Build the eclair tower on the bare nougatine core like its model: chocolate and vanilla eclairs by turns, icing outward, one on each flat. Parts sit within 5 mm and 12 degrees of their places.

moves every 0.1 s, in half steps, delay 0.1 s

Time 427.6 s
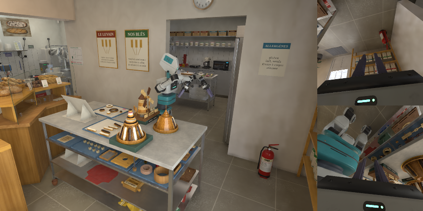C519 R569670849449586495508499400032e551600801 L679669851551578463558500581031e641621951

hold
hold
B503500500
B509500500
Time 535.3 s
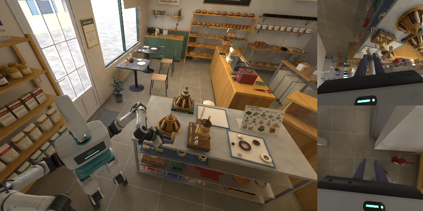C539 R418725267494597475402500522032e348671288 L532687390569564534455500589023e470666438

B543503585
B543503585
B543503584
B542503582
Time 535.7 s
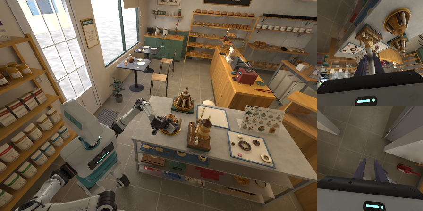C539 R465725274501597474400500496032e392671276 L544687422557564551433501575023e471666452

B541503580
B540503579
B538503577
B537503573
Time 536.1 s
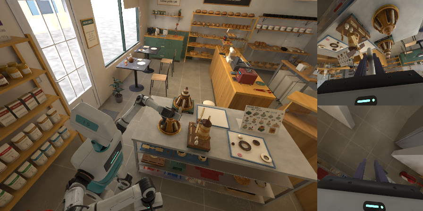C539 R507725291507597475404500472032e435671275 L547687454543564563417500556023e470666465

B536502570
B534502567
L500500498 B532502564
R498500500 B530502559
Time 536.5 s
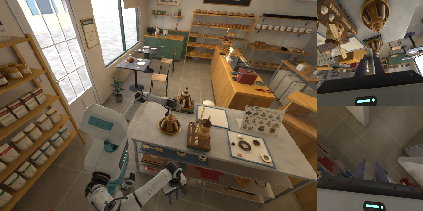C539 R538725313512597477412500453032e471671283 L544687481530564571408500538023e466666476

B528501555
B526501551
B524501547
B521501542
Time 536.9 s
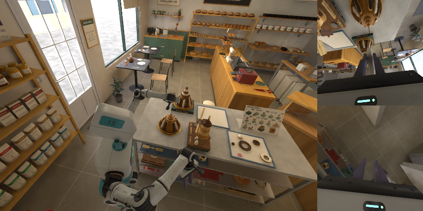C539 R558725334516597479420500440032e497671294 L538687501518564574403500523023e461666484

B518501537
R498500498 L500498498 B516501531
B513500526
R500500498 B511500521
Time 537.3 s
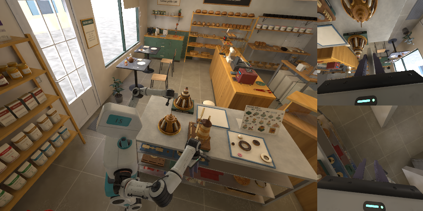C539 R569725349518597481427500432032e512671302 L532688513511564576401500513023e458666488

B508500516
R498498498 L500498498 B505500510
hold
hold
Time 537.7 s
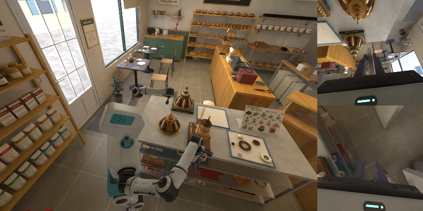C539 R572725354518597482429500430032e517671305 L530687516508564576400500510023e457666489

hold
hold
hold
L503528490496500502500
